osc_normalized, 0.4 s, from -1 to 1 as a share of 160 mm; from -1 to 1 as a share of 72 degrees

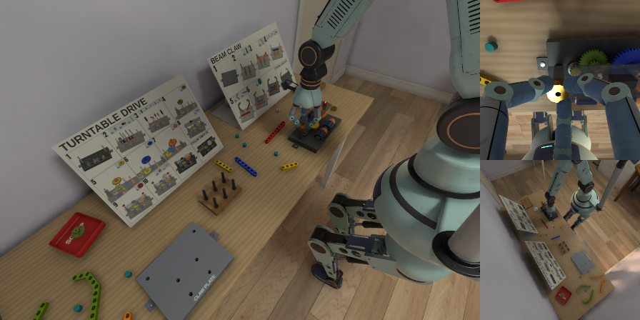R 343 -36 816, 0 0 -100, -56 -83 0, 18, tips 0 -17 145, 12 6 144, -14 14 146. Base. Camera 108 572 1355, 44 -48 -76, -79 -62 -6

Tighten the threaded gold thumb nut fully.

[0.005, -0.006, 0.000, -0.001, -0.001, 0.003, 0.94, 0.000, 0.000, 0.000, 0.050, -0.002, 0.040, 0.000, 0.000, 0.000, 0.000, 0.000, 0.000]
